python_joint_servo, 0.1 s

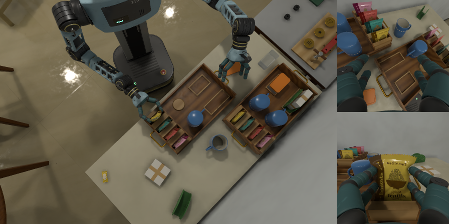R joints -7 17 -28 112 -30 -16 131, 532 -64 904, 93 36 -7, 36 -93 0, 60, tips 19 -38 131, 19 38 131, -19 38 131, -19 -38 131. L joints 9 45 14 118 -117 83 -81, 519 331 1004, 64 -31 -71, -21 -95 23, 94, tips 19 55 131, 19 -55 131, -19 -55 131, -19 55 131. Torso joints 683. Base. Camera 705 -53 2021, -14 5 -99, 39 92 -1
right.servo_j([-0.118, 0.289, -0.488, 1.959, -0.529, -0.281, 2.286])
right.gripper.move(0.060)
right.move_thumb(0.019, -0.038, 0.131)
right.move_index(0.019, 0.038, 0.131)
right.move_middle(-0.019, 0.038, 0.131)
right.move_ring(-0.019, -0.038, 0.131)
left.servo_j([0.154, 0.784, 0.243, 2.059, -2.042, 1.449, -1.419])
left.gripper.move(0.094)
left.move_thumb(0.019, 0.055, 0.131)
left.move_index(0.019, -0.055, 0.131)
left.move_middle(-0.019, -0.055, 0.131)
left.move_ring(-0.019, 0.055, 0.131)
torso.move(0.683)
base.move(0.000, 0.000, 0.000)

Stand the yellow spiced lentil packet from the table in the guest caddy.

right.servo_j([-0.118, 0.282, -0.490, 1.920, -0.525, -0.276, 2.279])
right.gripper.move(0.058)
right.move_index(0.019, 0.037, 0.131)
right.move_middle(-0.019, 0.037, 0.131)
right.move_ring(-0.019, -0.037, 0.131)
left.servo_j([0.153, 0.784, 0.244, 2.060, -2.042, 1.449, -1.419])
left.gripper.move(0.095)
